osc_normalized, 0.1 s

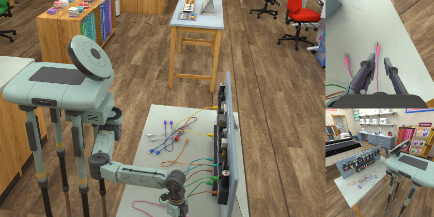R 647 -472 70, 11 -7 -99, -56 -83 -1, 24. Base. Camera 672 -1475 1259, -10 85 -52, 99 13 3

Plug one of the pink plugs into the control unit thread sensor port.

[0.009, 0.001, -0.004, 0.000, 0.000, 0.000, 0.60, 0.000, 0.000, 0.000]
